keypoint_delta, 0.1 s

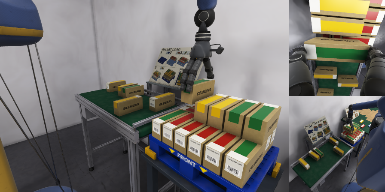R 237 158 677, 0 100 0, -77 0 -64, 152, tips 0 -97 173, 15 96 174, -15 96 174. Base. Camera 372, -1 30 96, 100 2 0

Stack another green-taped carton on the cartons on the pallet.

R502534497501499501501501501t500529509i500476508m500475508 B500500500
